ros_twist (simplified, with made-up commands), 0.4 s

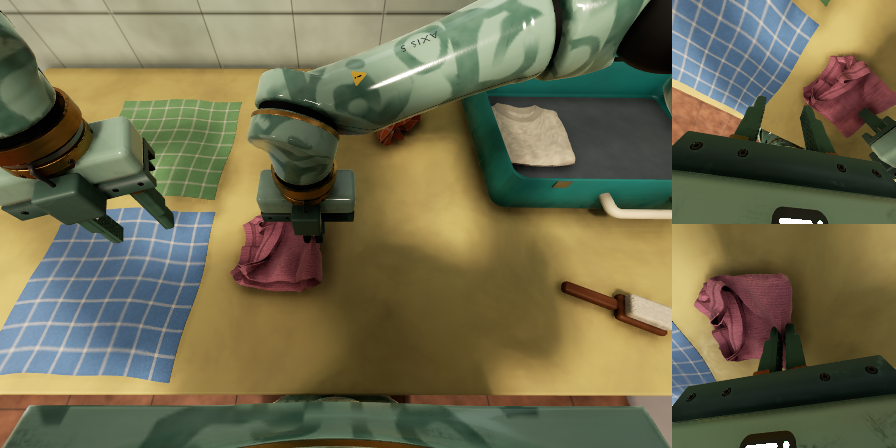R 393 34 846, 0 0 -100, 0 -100 0, 6. L 354 225 944, 0 0 -100, 33 -94 0, 46. Base. Head 0 60. Camera 185 0 1238, 50 0 -87, 0 -100 0

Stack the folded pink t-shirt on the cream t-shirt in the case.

right_twist: {linear: {x: 0.003, y: 0.047, z: 0.117}, angular: {x: 0.00, y: 0.00, z: 0.00}}
right_gripper: {position: 0.007}
left_twist: {linear: {x: 0.000, y: 0.000, z: 0.000}, angular: {x: 0.00, y: 0.00, z: 0.00}}
left_gripper: {position: 0.046}
cmd_vel: {linear: {x: 0.000, y: 0.000}, angular: {z: 0.000}}
head: {pan: 0.00, tilt: 0.00}
